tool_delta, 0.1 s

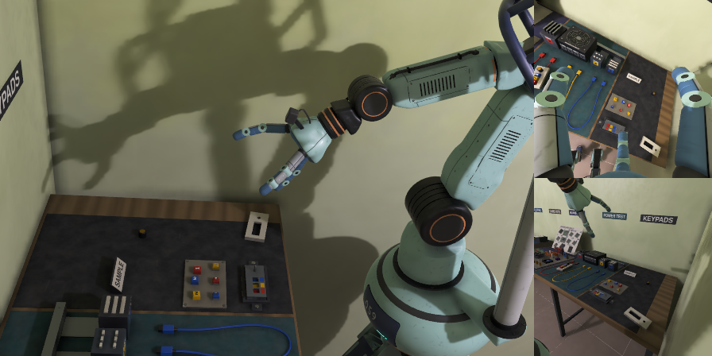R 60 654 1024, -76 63 -15, -9 12 99, 142, tips 0 -82 147, 71 41 147, -71 41 147. Base. Camera 1883, 6 55 83, 99 -11 0

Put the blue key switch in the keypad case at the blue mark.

R500500500 B500500500
